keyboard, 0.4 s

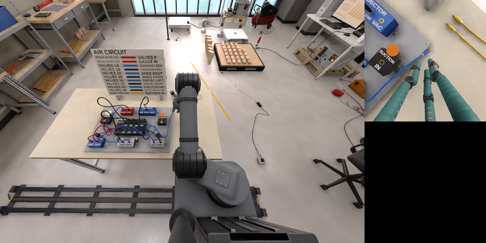R -51 777 610, -23 92 32, 13 -29 95, 24. Base. Head 0 57. Camera 841, 0 84 54, 100 0 0

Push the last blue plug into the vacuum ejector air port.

> f7
